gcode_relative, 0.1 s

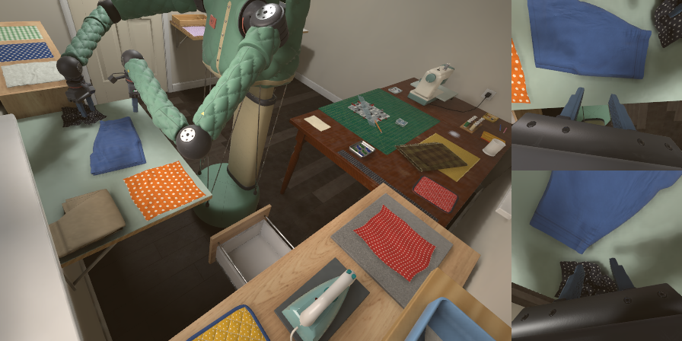R 714 -219 901, -6 5 -100, 76 65 -1, 46. L 542 -70 972, 11 -2 -99, -27 -96 -1, 46. Base. Camera 837 1038 1663, -53 -50 -69, -78 61 16

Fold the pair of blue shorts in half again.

T1 G91 G1 X-1.3 Y0.2 Z0.0 A0.6 B0.8 C3.0 S46.4
T2 G91 G1 X-0.8 Y-10.6 Z-7.2 A-0.5 B-0.3 C0.8 S46.1
